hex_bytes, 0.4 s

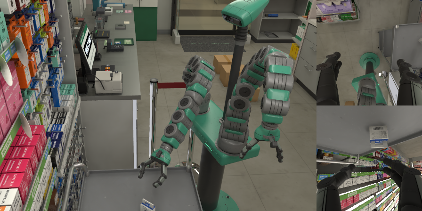R -13 993 987, -48 56 -67, 81 1 -58, 65, tips 0 -41 145, 12 40 147, -12 40 147. L 431 792 927, 0 100 0, -100 0 4, 126, tips 0 75 145, 12 -74 147, -12 -74 147. Camera 1953, 2 52 85, 100 -3 0

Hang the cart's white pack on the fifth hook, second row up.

98D99D9868008008007B8800800800800800800800800800800801800800800800000800800800800800800800800800
